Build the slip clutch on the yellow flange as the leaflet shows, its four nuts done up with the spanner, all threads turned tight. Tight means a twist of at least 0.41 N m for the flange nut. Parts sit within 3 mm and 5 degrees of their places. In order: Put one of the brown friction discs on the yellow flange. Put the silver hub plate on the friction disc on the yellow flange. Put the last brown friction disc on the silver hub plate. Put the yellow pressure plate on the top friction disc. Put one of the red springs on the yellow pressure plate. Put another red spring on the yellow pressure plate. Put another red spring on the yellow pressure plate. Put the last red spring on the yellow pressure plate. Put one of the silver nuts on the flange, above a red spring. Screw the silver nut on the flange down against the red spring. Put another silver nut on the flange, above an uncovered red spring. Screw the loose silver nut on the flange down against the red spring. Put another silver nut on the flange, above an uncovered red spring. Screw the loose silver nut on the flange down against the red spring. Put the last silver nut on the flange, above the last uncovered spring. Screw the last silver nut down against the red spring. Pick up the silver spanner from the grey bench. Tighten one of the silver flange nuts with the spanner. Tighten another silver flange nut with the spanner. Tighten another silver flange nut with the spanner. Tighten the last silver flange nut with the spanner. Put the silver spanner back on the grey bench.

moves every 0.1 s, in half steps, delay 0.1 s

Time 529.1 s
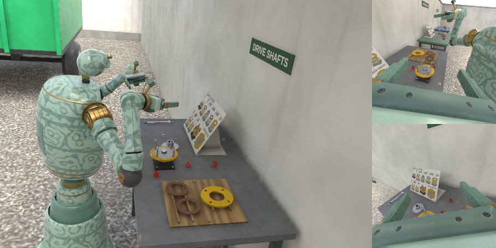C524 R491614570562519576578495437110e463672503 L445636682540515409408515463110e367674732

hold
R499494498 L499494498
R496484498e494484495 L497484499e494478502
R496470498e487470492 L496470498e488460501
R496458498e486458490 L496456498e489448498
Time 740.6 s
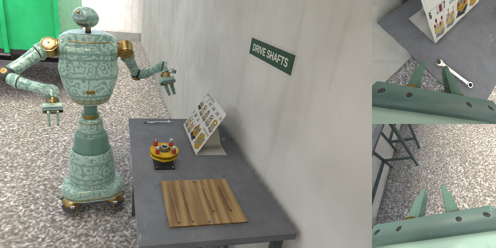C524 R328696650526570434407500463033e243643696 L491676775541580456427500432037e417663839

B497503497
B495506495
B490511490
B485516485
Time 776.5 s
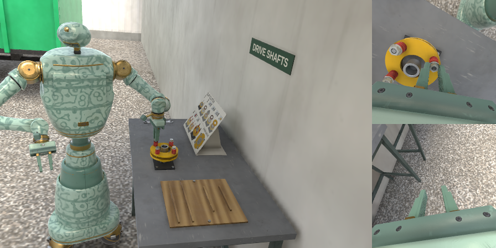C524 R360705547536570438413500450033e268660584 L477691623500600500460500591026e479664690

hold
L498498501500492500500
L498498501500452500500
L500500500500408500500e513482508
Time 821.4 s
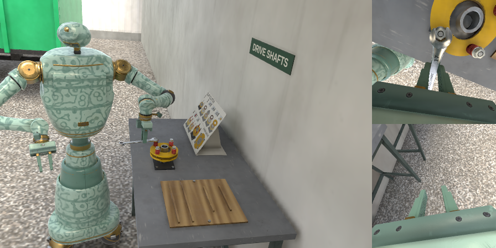C524 R360705547536570438413500450033e268660584 L461692615498600498540499408018e486650683

hold
L497500509500516500500
L494500519500532500500
L493498522500538500500
L496498522503536501500
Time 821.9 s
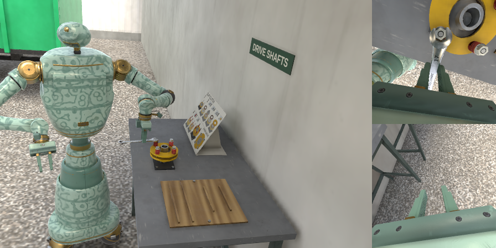C524 R360705547536570438413500450033e268660584 L461692617498600498529499404018e486651685

L496498522503536501500e499506516
L498498521500536500500
L499498523500538500500
L501498523502538499500
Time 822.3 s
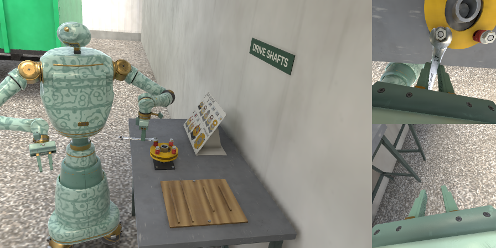C524 R360705547536570438413500450033e268660584 L460692622497600499501499400018e486652689

L501498523502536499500
L503498522500536500500
L505498521500536500500
L508498522502536499500
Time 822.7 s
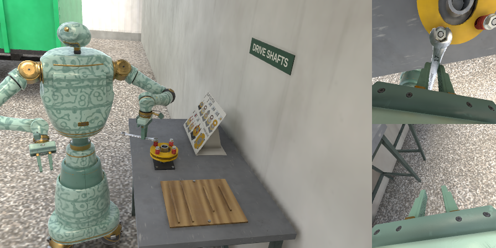C524 R360705547536570438413500450033e268660584 L460692626497600500473499404018e486651693

L508498522502536499500
L509498520502538499500e499502520
L512498521502538499500e496504519
L514498520502538499500
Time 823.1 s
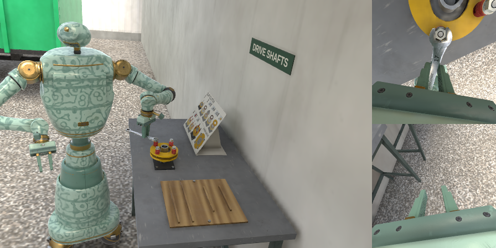C524 R360705547536570438413500450033e268660584 L462692631497600500448499415018e486651698

L515498519502538499500
L515498519501538497500
L517498517501538497500
L519498516502536499500
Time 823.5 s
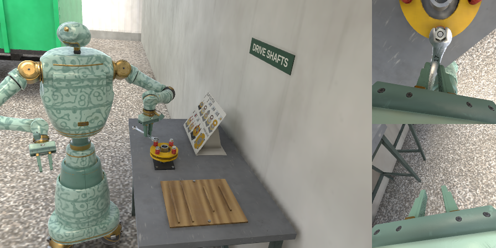C524 R360705547536570438413500450033e268660584 L464692635498600501427499432018e486651702

L512498511502524499500
hold
hold
L499498498501494497500
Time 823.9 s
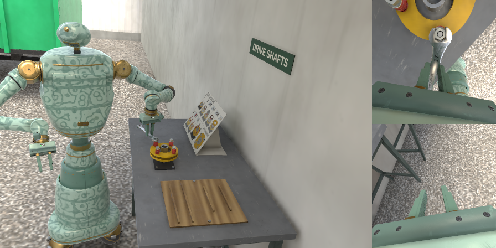C524 R360705547536570438413500450033e268660584 L466692636498600501417499445018e486650705

L493498497501486497500
L483494504500488500500
L477486513
L480476516500494500500
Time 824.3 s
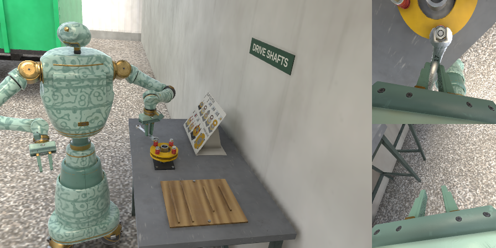C524 R360705547536570438413500450033e268660584 L465691636499600501420500439018e486650704

L488466511500488500500
L499460498497468502500
L510458486495444503500
L525466473495422503500e508480487
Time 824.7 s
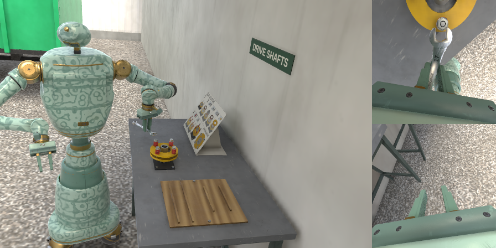C524 R360705547536570438413500450033e268660584 L462685638499600500429499430018e488644705

L541474457494408502500e506492481
L553484446492402498500e504498478
L562492442492400498500
L566496440491400497500
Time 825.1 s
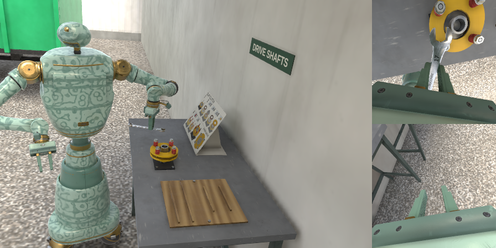C524 R360705547536570438413500450033e268660584 L470679630499600494486494401018e490641701

L567500439491400494500
L569502438493402493500
L570506440494400492500
L571506441494400492500e493508434
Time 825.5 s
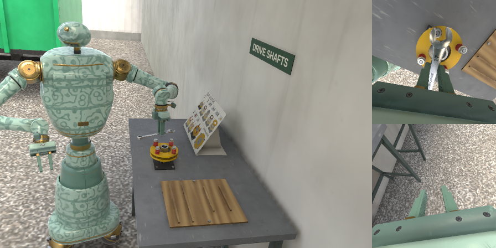C524 R360705547536570438413500450033e268660584 L485679617507599491557489419018e490641692

L570508442496402491500
L566510445499404491500
L565510446499404491500
L560512449500404490500
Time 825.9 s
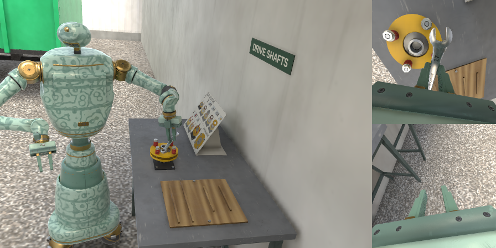C524 R360705547536570438413500450033e268660584 L501681604516599499597484479018e488642676

L554516455502406492500
L542520466503412493500
L529522478503424493500
L514514488503454493500
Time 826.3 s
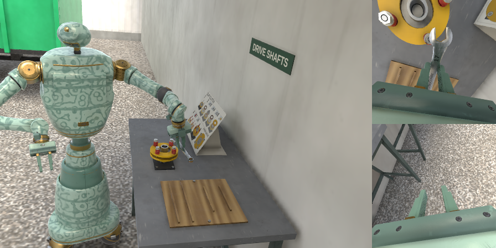C524 R360705547536570438413500450033e268660584 L512685595516598513586480546018e482638657

L503504498501484497500
hold
L499500503
L500502500
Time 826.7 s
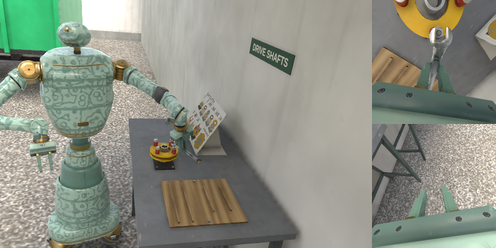C524 R360705547536570438413500450033e268660584 L514687593515597517574478563018e480637651

L499510498499502498500
L500516500
L500516500500502500500
L500514500500502500500
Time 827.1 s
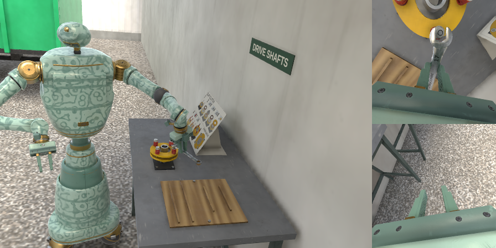C524 R360705547536570438413500450033e268660584 L514689593516597517575477563018e479638652

L498508501
L499504503
L502500503
L503498505498500501500
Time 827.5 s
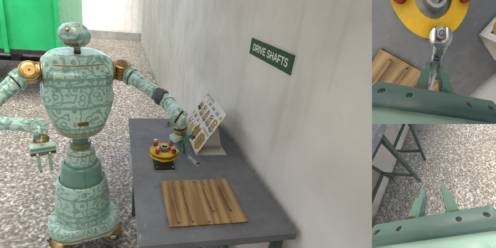C524 R360705547536570438413500450033e268660584 L514692593516597517575477562018e479639651

L501496504488500508500
L499496503479500515500
L499496503474500518500
L501498502475502517500
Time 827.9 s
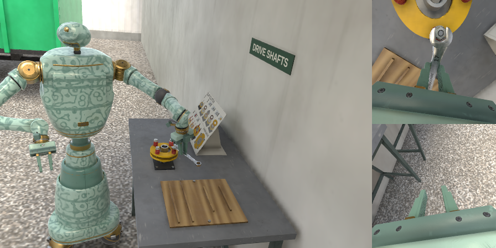C524 R360705547536570438413500450033e268660584 L515691593510599508576487564018e481640656

L500500500485502510500
L500502500
L498502501
hold
